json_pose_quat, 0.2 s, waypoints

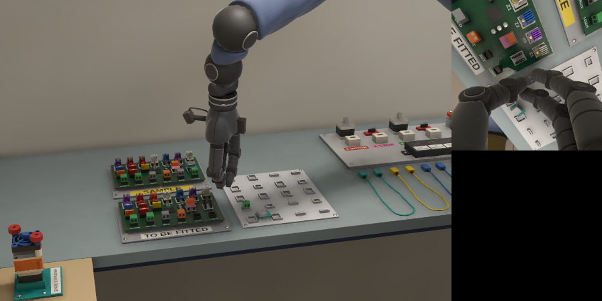R 796 -34 78, 8 -9 -99, 23 -97 10, 0, tips 0 -10 175, 15 15 178, -15 -1 173. Base. Camera 5 1235 774, 48 -78 -39, -85 -52 -1
{"arm": {"position": [0.796, -0.034, 0.078], "rotation": [0.048, 0.991, 0.119, 0.034], "gripper": 0.000, "thumb": [0.000, -0.010, 0.175], "index": [0.015, 0.015, 0.178], "middle": [-0.015, -0.001, 0.173]}, "base": [0.000, 0.000, 0.000]}

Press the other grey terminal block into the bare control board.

{"arm": {"position": [0.802, 0.018, 0.074], "rotation": [0.058, 0.992, 0.106, 0.045], "thumb": [0.000, 0.016, 0.159], "index": [0.015, -0.015, 0.163], "middle": [-0.015, -0.015, 0.166]}, "base": [0.000, 0.000, 0.001]}
